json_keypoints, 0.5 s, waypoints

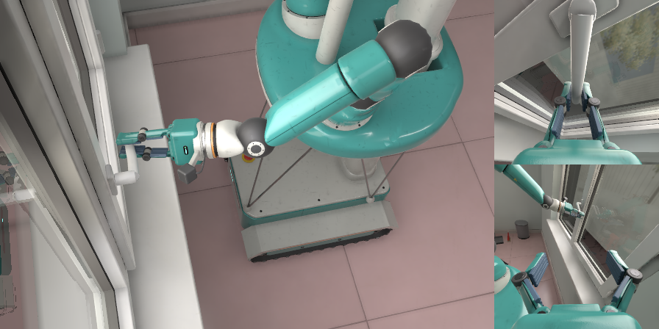R 312 -101 1251, 47 87 -16, 86 -41 29, 96. L 576 319 1169, 96 -21 -16, 4 -49 87, 16. Camera 538 871 2168, -15 -42 -89, -97 22 6
{"right": {"points": [255.8, -205.7, 1270.7, 261.7, -77.5, 1234.7, 362.0, -125.2, 1268.2]}, "left": {"points": [459.7, 343.8, 1187.6, 576.2, 309.8, 1184.3, 574.9, 327.2, 1153.1]}}

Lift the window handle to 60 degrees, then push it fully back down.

{"right": {"points": [254.3, -208.9, 1270.3, 260.3, -80.6, 1234.6, 360.5, -128.4, 1268.1]}, "left": {"points": [459.9, 346.2, 1179.3, 576.0, 315.3, 1171.1, 575.9, 326.0, 1154.3]}}
